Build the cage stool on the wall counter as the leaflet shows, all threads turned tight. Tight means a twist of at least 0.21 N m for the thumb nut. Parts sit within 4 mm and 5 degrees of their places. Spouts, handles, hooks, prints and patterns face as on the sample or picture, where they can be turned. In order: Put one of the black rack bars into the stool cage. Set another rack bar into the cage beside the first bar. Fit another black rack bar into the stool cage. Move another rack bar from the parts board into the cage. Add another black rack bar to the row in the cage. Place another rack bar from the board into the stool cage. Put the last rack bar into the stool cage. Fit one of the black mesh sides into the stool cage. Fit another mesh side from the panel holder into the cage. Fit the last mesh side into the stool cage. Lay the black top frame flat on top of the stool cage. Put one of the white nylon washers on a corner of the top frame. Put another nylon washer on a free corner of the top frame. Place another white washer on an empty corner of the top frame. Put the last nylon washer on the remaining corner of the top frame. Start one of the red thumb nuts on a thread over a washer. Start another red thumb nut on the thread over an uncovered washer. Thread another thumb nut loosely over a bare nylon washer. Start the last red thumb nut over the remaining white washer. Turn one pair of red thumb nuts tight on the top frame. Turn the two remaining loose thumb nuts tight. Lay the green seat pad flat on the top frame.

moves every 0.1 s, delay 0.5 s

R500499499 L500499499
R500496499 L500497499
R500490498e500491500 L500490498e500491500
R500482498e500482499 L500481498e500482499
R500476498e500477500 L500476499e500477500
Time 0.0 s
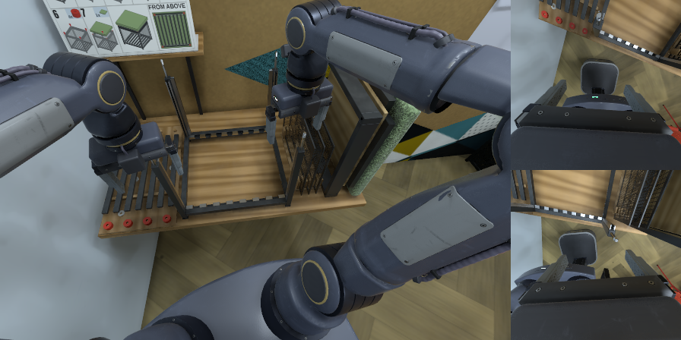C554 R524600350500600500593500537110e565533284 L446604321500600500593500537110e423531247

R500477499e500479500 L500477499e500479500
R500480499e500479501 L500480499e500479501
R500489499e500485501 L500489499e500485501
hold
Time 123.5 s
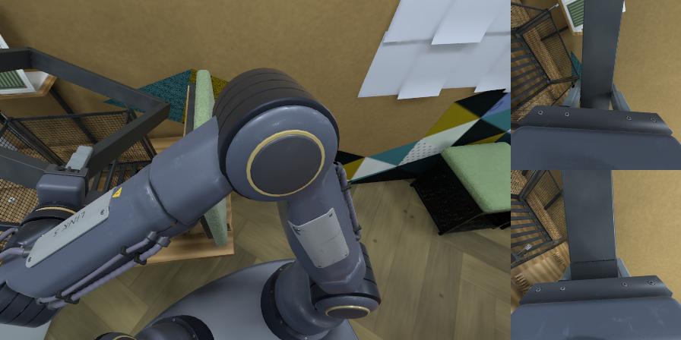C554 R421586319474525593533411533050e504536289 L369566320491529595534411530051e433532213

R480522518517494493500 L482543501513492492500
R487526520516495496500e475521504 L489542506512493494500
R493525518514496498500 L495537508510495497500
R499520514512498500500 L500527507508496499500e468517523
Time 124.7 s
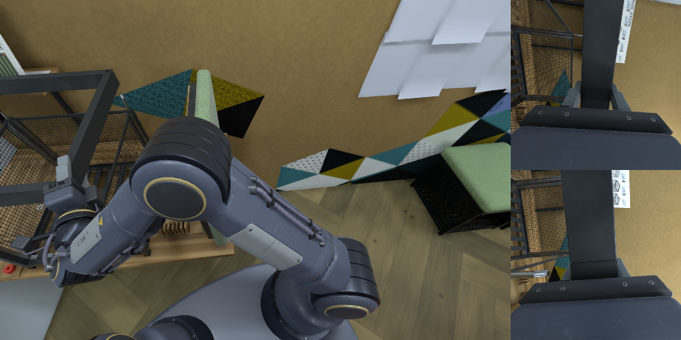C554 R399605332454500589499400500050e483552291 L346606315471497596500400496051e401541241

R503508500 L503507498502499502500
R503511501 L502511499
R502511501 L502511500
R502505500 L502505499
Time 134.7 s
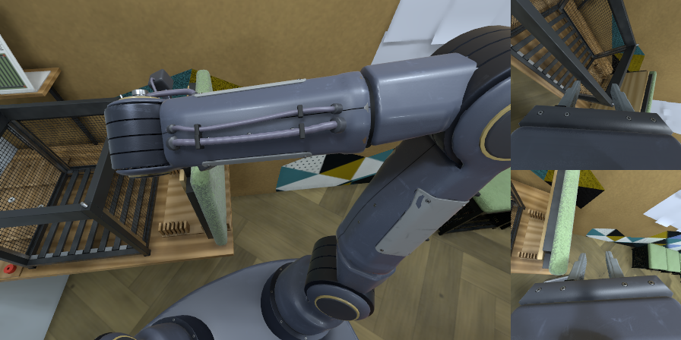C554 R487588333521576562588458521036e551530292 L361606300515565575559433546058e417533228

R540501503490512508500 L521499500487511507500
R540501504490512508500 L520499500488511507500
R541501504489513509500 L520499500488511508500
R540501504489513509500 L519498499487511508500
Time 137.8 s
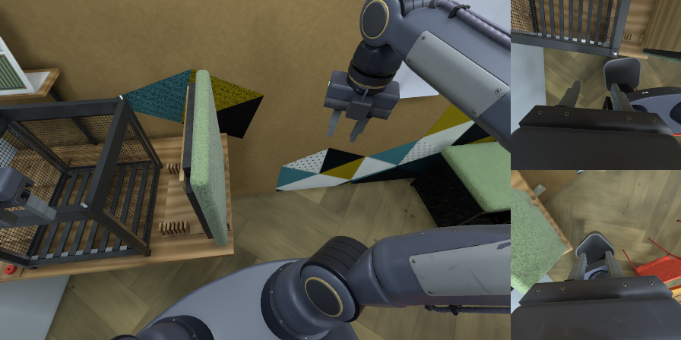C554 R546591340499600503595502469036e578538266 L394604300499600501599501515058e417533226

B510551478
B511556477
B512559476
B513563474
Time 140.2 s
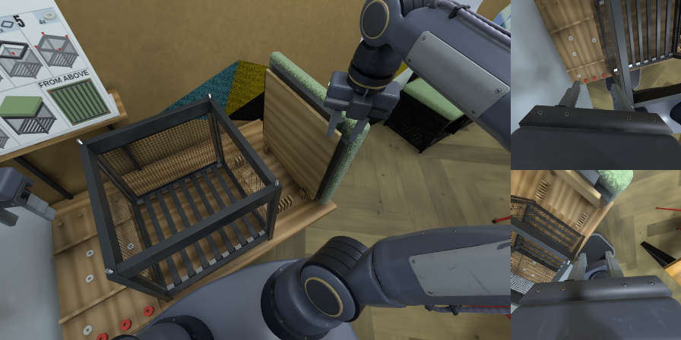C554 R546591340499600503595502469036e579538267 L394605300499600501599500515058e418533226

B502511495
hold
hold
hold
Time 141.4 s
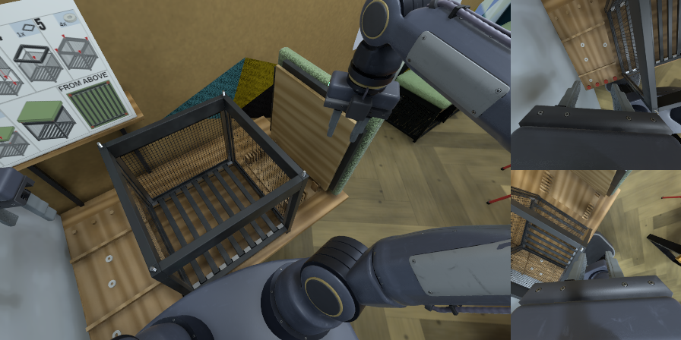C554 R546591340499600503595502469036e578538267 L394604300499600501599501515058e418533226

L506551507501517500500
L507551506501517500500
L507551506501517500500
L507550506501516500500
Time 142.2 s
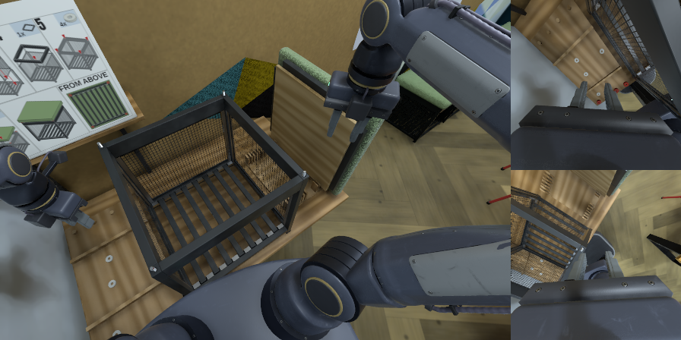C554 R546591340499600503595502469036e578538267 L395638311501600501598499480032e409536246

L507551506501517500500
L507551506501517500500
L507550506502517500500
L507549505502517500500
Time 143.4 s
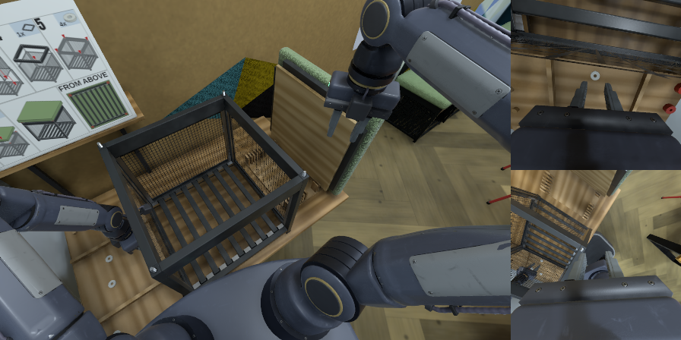C554 R546591340499600503595502469036e579538266 L404703319504600503560499420032e394571291

L500501499
L500508499
L499515499
L500518499
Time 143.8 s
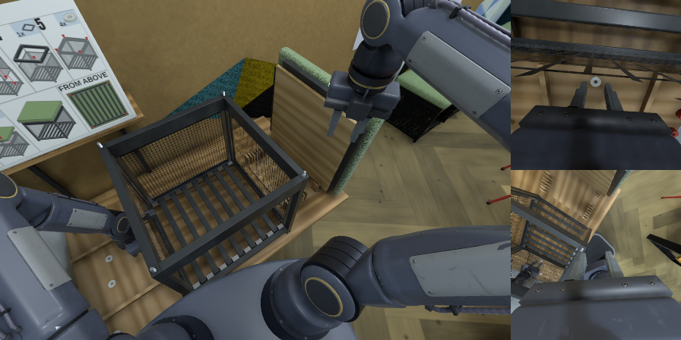C554 R546591339499600503595502469036e578538266 L404709319504600503557500418032e394576294

L500516499
L500509499
L500503499
hold
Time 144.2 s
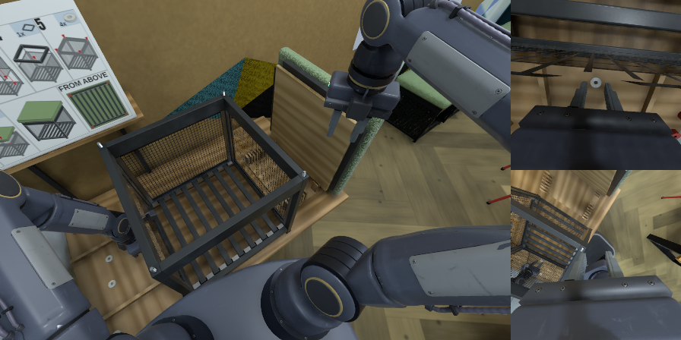C554 R546591340499600503595502469036e578538266 L404712319504600503557500418032e394577295

hold
L500500499500500500485
hold
hold
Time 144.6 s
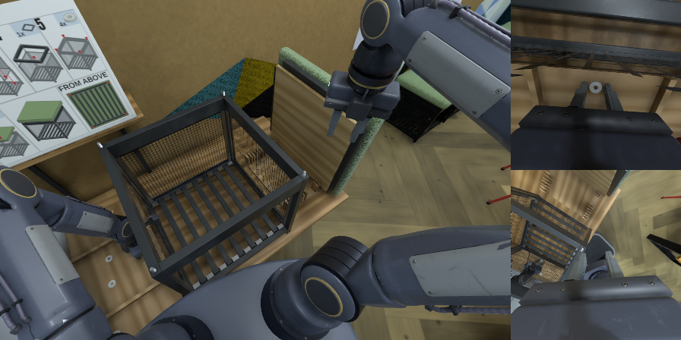C554 R546591339499600503595502469036e578538266 L404717319504600503557500418032e395583298

hold
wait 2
L500500499500500500493
L500500499500500500504
hold
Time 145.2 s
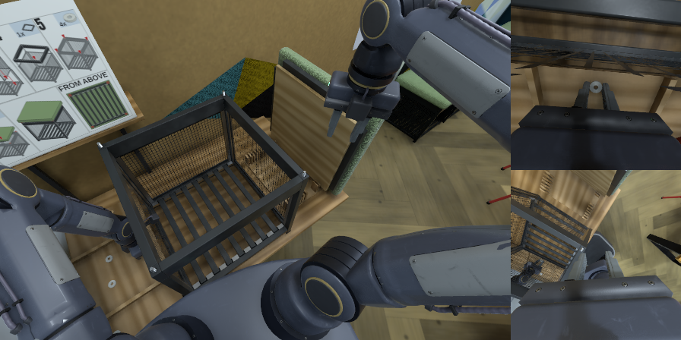C554 R546591340499600503595502469036e578538266 L404717319504600503557500418023e395583298

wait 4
L500489500
L500476500500499500500
L498461500500494500500
L496453500500489500500
L493448500500487500500
L490447500499486500500
L489448500499486500500
L489448501500485500500
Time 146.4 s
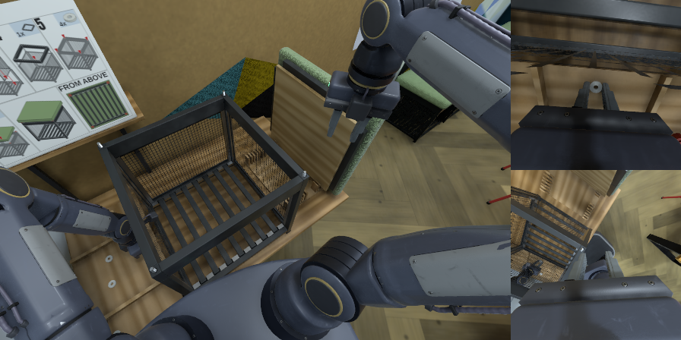C554 R546591339499600503595502469036e579538266 L404712319504600503558500418023e395579296

L489448500500485500500
L488448500500485500500
L488447501500485500500
L488448501499485500500
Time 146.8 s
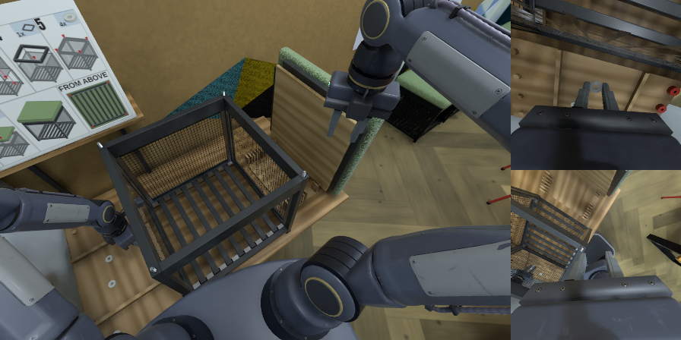C554 R546591339499600503595502469036e578538266 L401691319503600503571500430023e395562283

L489449500499486500500
L488448500500486500500
L488447501500485500500
L489447502500485500500
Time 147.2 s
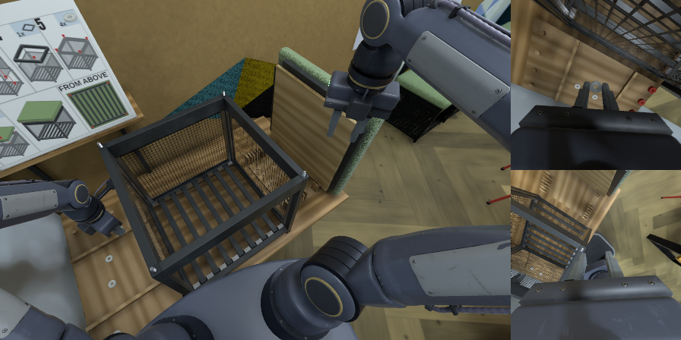C554 R546591340499600503595502469036e578538266 L396669320502600504585500447023e398549269

L490448504500485500500
L491449509500485500500
L494453518500486500500
L497457527500486500500
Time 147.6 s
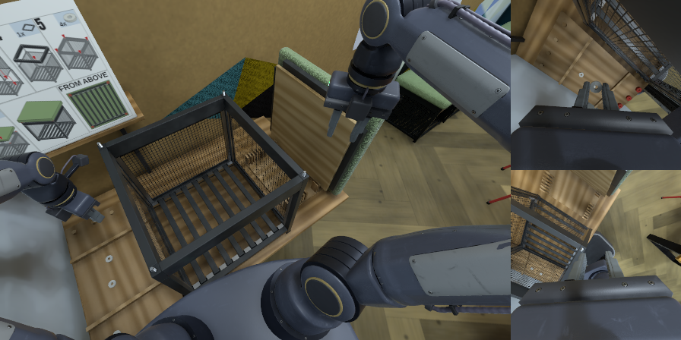C554 R546591340499600503595502469036e578538266 L391647320501600504594500467023e404541257

L502467538500485500500
L507477545500485500500
L510489550501486500500
L512497551501486501500
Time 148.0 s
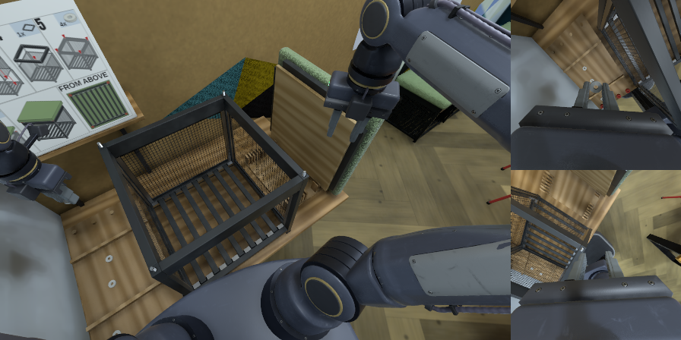C554 R546591340499600503595502469036e578538267 L386624323500600504599500489023e408537251

L512505548501487501500
L511511543501488500500
L507513532501492500500
L504512521501496500500
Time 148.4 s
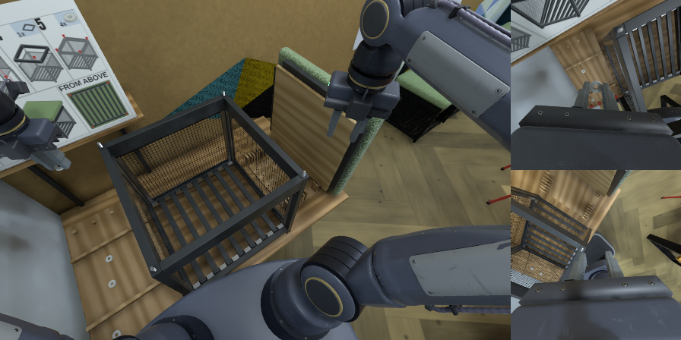C554 R546591340499600503595502469036e578538266 L387609338500600504599500511023e408540261

L501509510501498500500
L500506502
L500503499
L500501498
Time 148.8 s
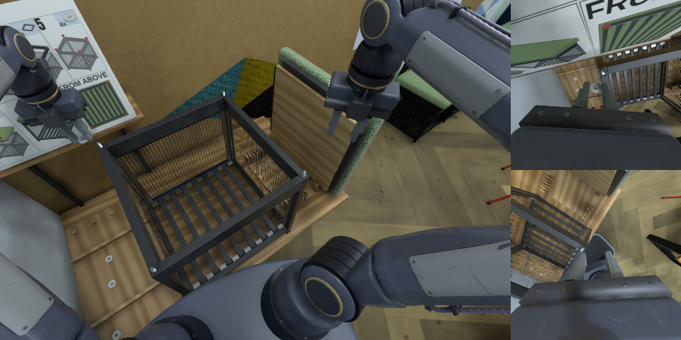C554 R546591340499600503595502469036e578538266 L392611358498600504595500530023e411548280

hold
L500500499
hold
hold
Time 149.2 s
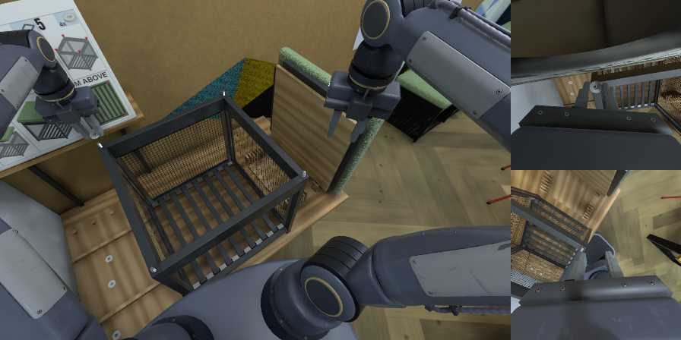C554 R546591339499600503595502469036e578538266 L393615365498600505594500534023e411552285

hold
hold
L500499498
hold
hold
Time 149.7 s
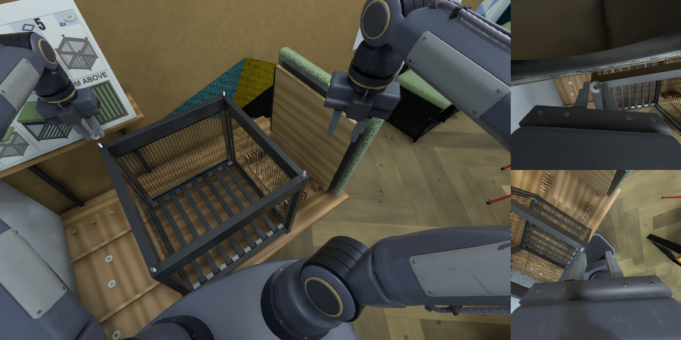C554 R546591339499600503595502469036e578538266 L393616364498600505594500534023e411552285

hold
L500499497
L501500495
L502501494
L502501493
L501502494
L501503495
L501504496
L501504497
L500504498
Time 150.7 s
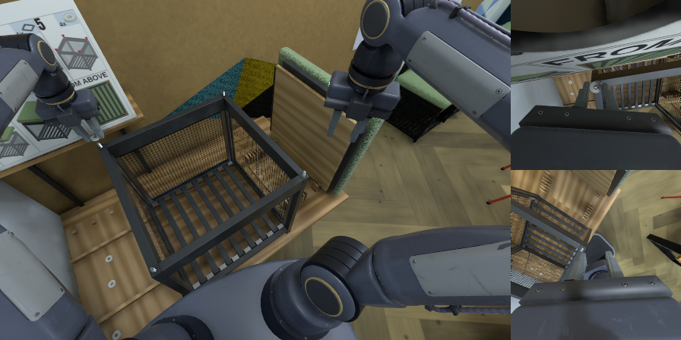C554 R546591339499600503595502469036e578538266 L393616363498600505594500534023e411550284

L500503499
L500503499
L500504499
L500505498
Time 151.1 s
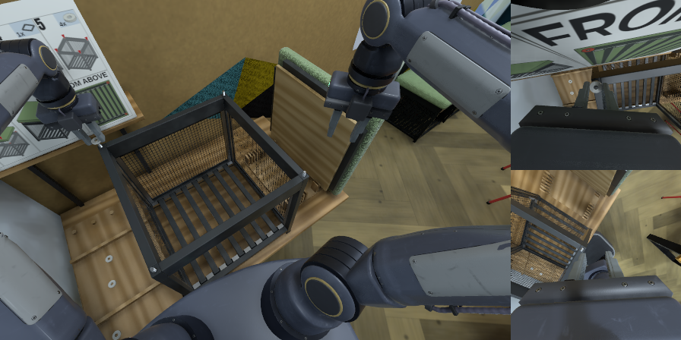C554 R546591339499600503595502469036e578538266 L394617361498600505594500534023e411549282

L500505498
L500505499
L500505499
hold
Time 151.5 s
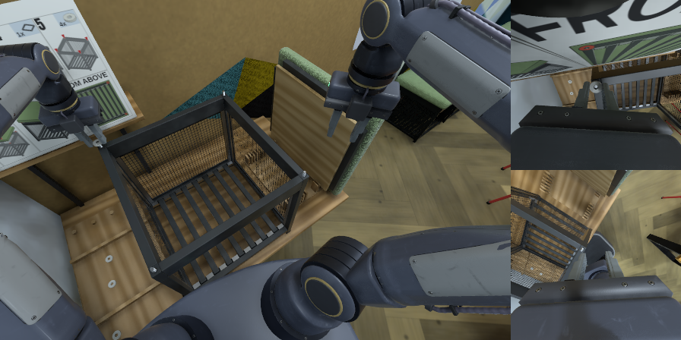C554 R546591339499600503595502469036e578538266 L394619361498600505594500534023e411550282

hold
hold
L500499499500500500510
L500498499500500500509
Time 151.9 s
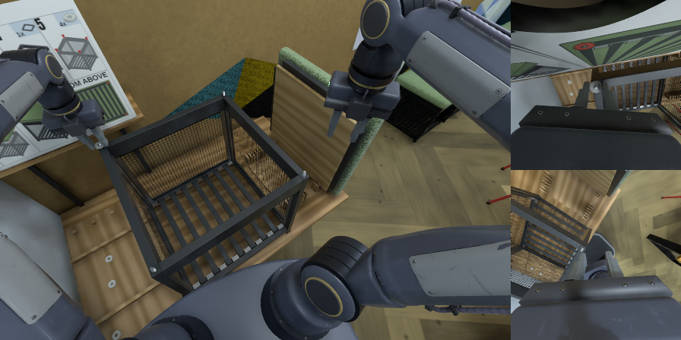C554 R546591339499600503595502469036e578538266 L394622361498600505594500534023e410550282

hold
L500496498
L500486496500501500500
L499475492
L498470479499503500500
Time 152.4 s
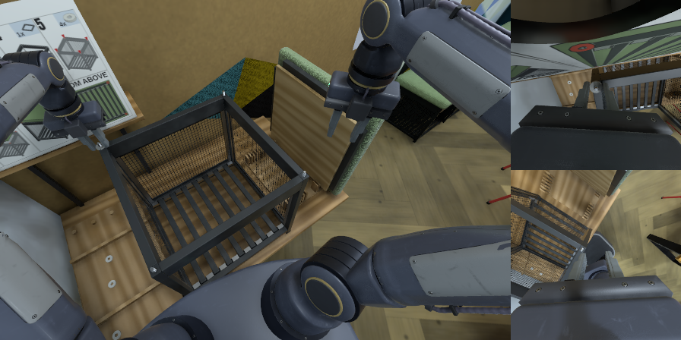C554 R546591339499600503595502469036e578538266 L393622361498600505594500534023e410550283

L497470464499505500500
L496478452498507500500
L495489445498507501500
L494500443498507500500
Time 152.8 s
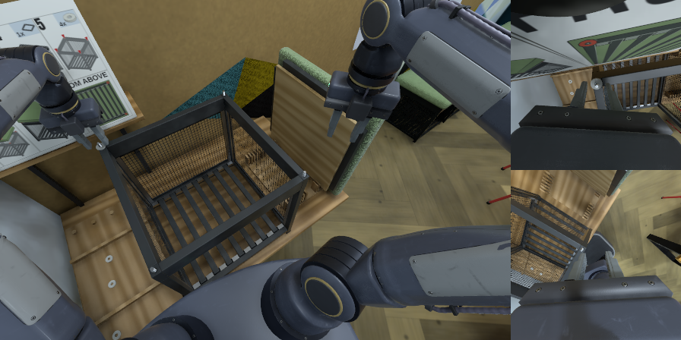C554 R546591339499600503595502469036e578538266 L393618360498600505594500533032e411549282

L494508445498507500500
L493517448498507500500
L493526451497507500500
L493535458497506500500
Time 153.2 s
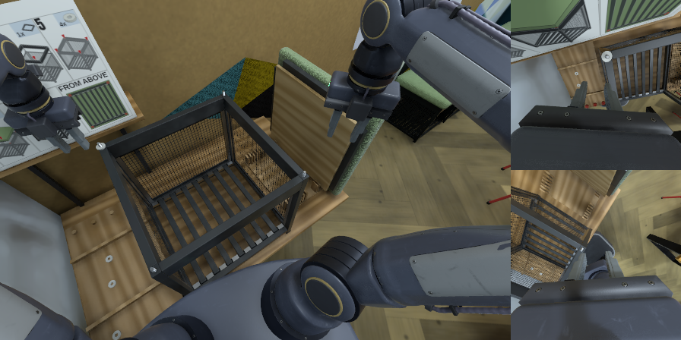C554 R546591339499600503595502469036e578538266 L392608345498600503597501525032e411542269

L494543465498506500500
L494549472498507500500
L495550479498507500500
L495552483498507500500
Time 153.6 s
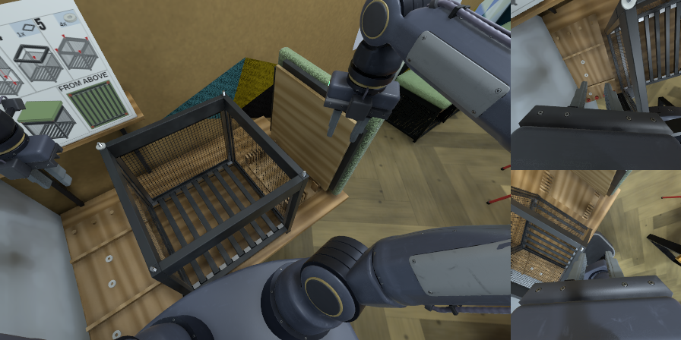C554 R546591340499600503595502469036e578538267 L389613322498600501599502515032e411536250

L495552485498507500500
L495553485498507500500
L495553485499507500500
L495553485499506500500
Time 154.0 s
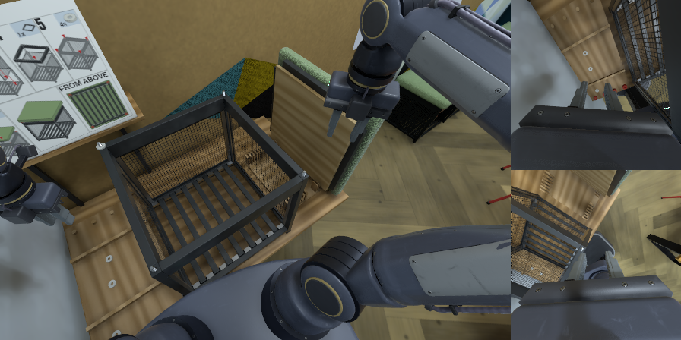C554 R546591340499600503595502469036e578538267 L386633308498600498600502505032e410535245

L495553485498506500500
L495554486498507500500
L495554485499507500500
L495552485499507500500
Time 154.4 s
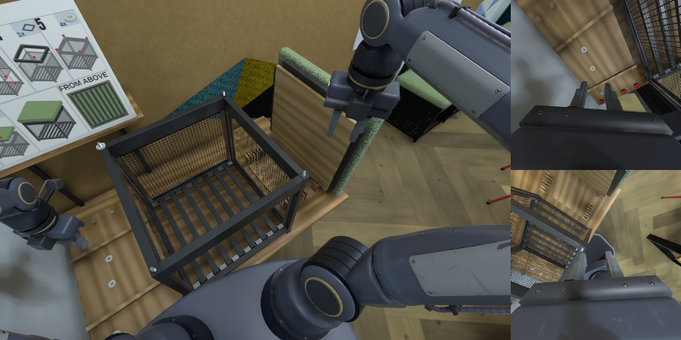C554 R546591340499600503595502469036e578538267 L384656302498600495600502494032e405540253

L495552485498507500500
L496546489499505500500
L497539492499504500500
L498530494500503500500
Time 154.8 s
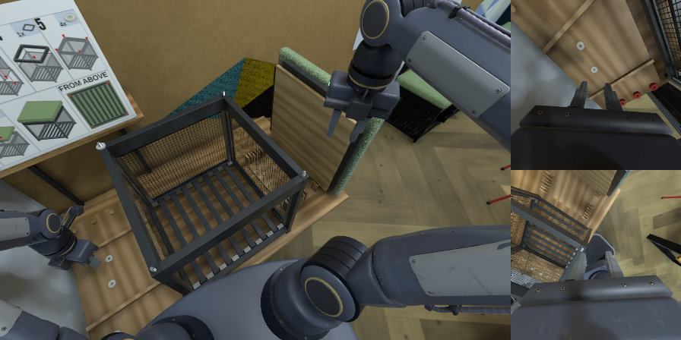C554 R546591340499600503595502469036e578538266 L381679296498600492599501485032e396549266

L500522496500502500500
L500511498
hold
hold
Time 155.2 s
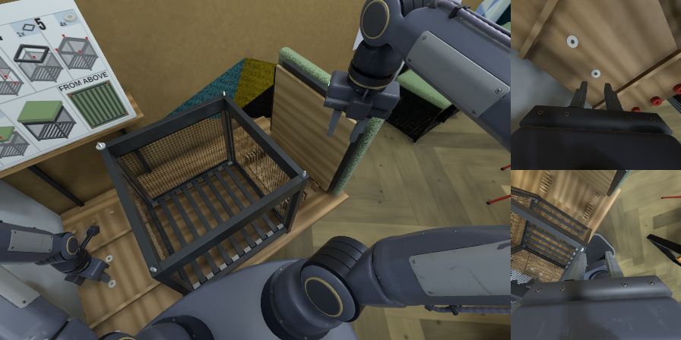C554 R546591340499600503595502469036e579538266 L379701291498600490597500476032e388565278

hold
hold
hold
L501500500
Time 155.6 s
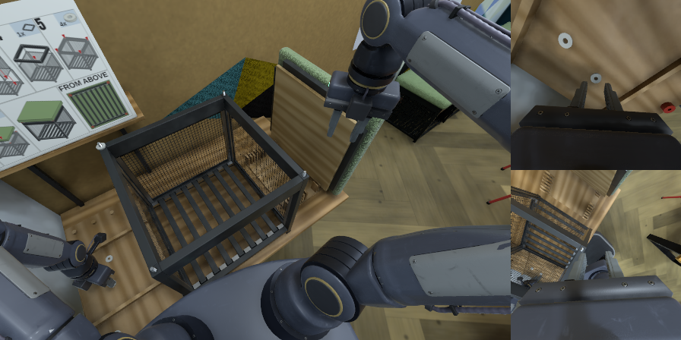C554 R546591340499600503595502469036e579538266 L379709289498599490596500473032e386573283

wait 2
L500499500
hold
L500500500
L501508499
L501515499
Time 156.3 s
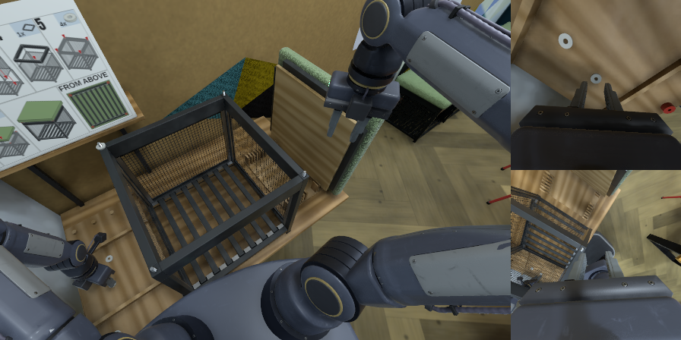C554 R546591340499600503595502469036e579538266 L379709290497599490596500474032e386573284

L501518500
L500516500
L500510499
hold
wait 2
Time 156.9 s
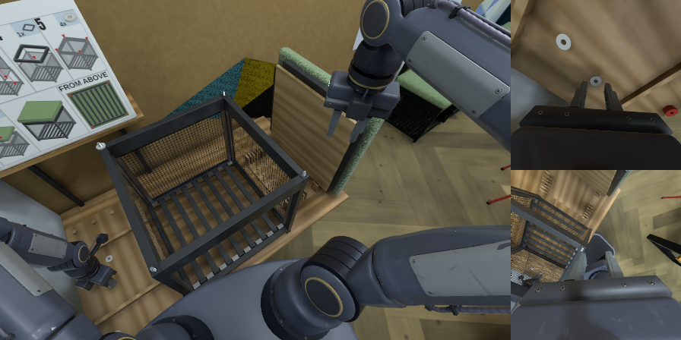C554 R546591340499600503595502469036e578538266 L379712290498599490596500474032e385577285

L501499499500500500485
hold
hold
L500500500
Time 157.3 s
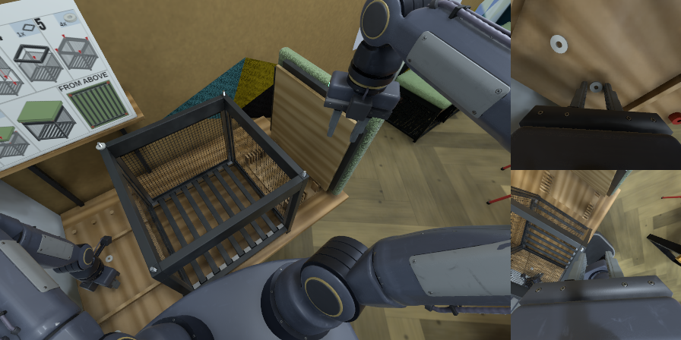C554 R546591340499600503595502469036e579538266 L379717290497599490596500474032e385581288

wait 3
L500500499500500500494
hold
hold
L500487499
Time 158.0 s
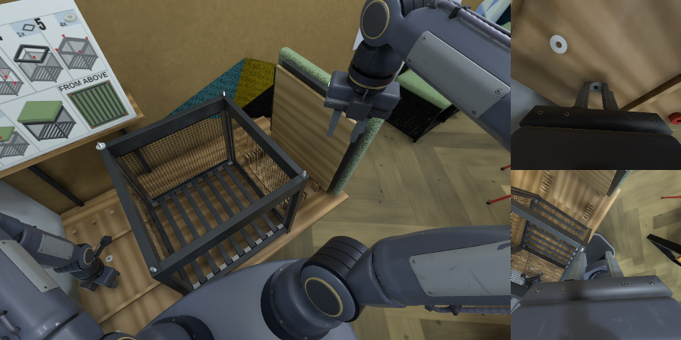C554 R546591340499600503595502469036e578538266 L379717290497599490596500474022e385581288

L501474500
L504459501500501500500
L507451501500503500500e510457473
L511446501500503500500
L514446501500503500500
L515447501500503500500
L515446501500503500500
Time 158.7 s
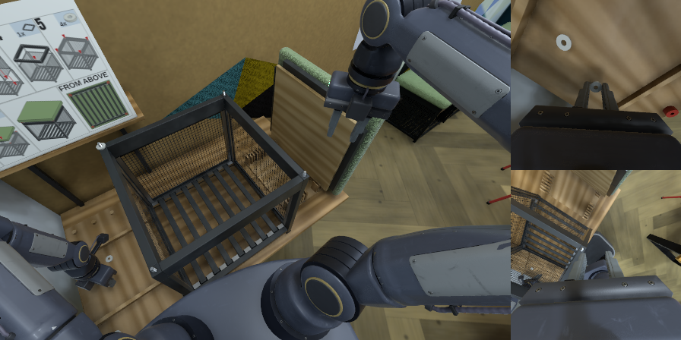C554 R546591340499600503595502469036e579538266 L379710290497599490596500474022e386576285

L516445501500503500500
L516446501499503499500
L516447501499503499500
L516446501500503500500
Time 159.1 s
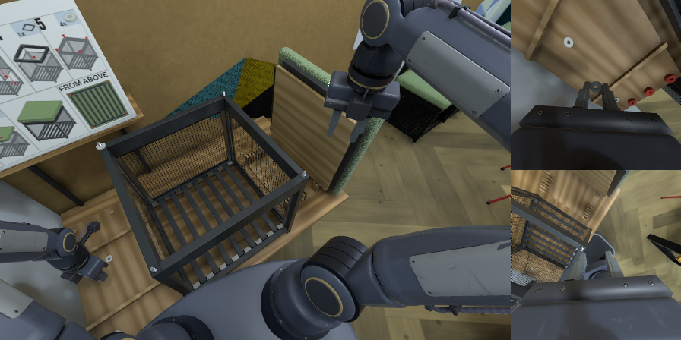C554 R546591340499600503595502469036e578538266 L384687291496599490595500469022e392557273

L515446501500503500500
L515447501500503499500
L516446502500503499500
L518446501500503500500
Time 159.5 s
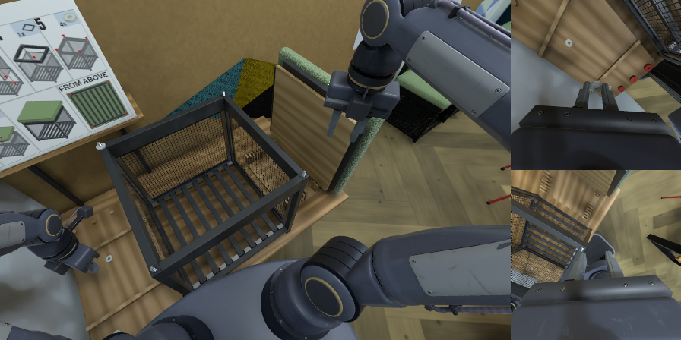C554 R546591340499600503595502469036e578538267 L390664292496599490594500465022e402542257

L521449500499503500500
L525452499
L532456497500502499500
L539462495500503500500
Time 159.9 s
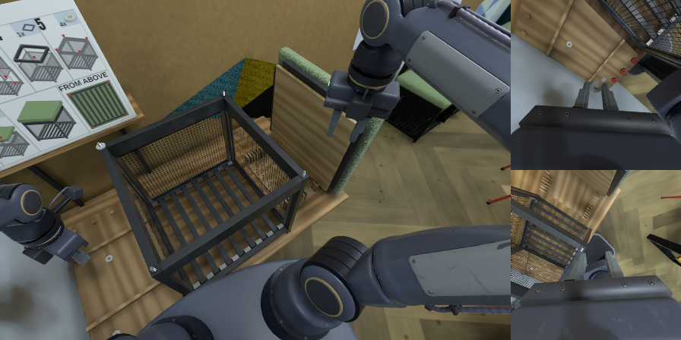C554 R546591340499600503595502469036e578538267 L397641292496600491592500461022e412534240

L546471492500503500500
L551480490499503499500
L554490488499503499500
L553498488500503499500
